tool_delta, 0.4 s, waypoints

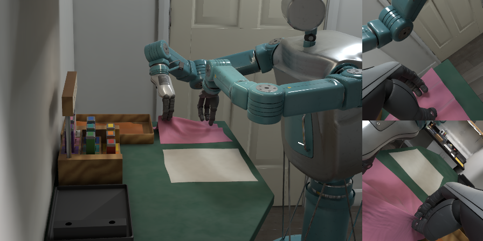R -27 559 1672, 0 100 0, 23 0 -97, 0, tips 18 38 122, 21 52 124, 5 45 125. L 113 579 1720, 1 100 -1, 31 -1 -95, 35, tips 15 -23 124, 21 -71 125, 4 -74 125. Base. Camera 1416, 1 32 95, 100 -4 0

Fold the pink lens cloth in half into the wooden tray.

Rt500513495i499492496m499495498 L500501512500500500503t499502500i500498501m500500501 B500500500
